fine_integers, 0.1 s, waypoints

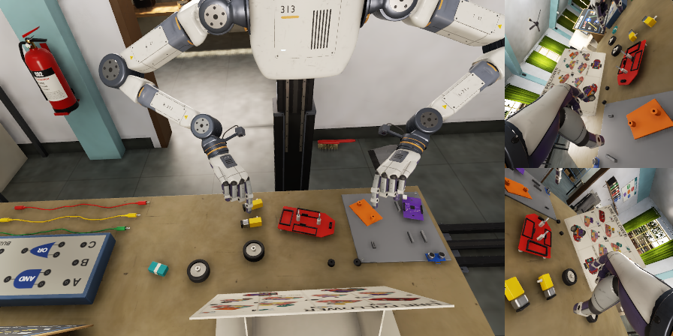R 394 -197 117, 39 -3 -92, 69 67 28, 53, tips 15 1 125, 15 93 125, 6 44 74, -10 40 66, -22 39 59. L 400 202 115, 47 -4 -88, -50 81 -30, 53, tips 15 -1 125, 15 -93 125, 6 -44 74, -10 -40 66, -21 -39 60. Base. Camera 932 -108 771, -72 -5 -70, -1 100 -7
39436,-19652,11658,11232,25149,1968,5302,1517,56,12474,1511,9341,12548,605,4375,7419,-988,3994,6622,-2151,3902,5947,40003,20171,11459,-8003,25500,-2525,5295,1519,-54,12473,1511,-9337,12549,618,-4361,7423,-1008,-4024,6624,-2099,-3888,5954,0,0,0

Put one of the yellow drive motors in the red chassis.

38794,-19354,11703,13662,24643,1726,5260,1520,44,12472,1549,9335,12548,606,4376,7429,-990,3996,6631,-2130,3902,5953,40036,20108,11448,-8002,25498,-2526,5254,1522,-41,12471,1550,-9332,12549,620,-4362,7434,-1014,-4029,6626,-2063,-3888,5964,-3,58,1
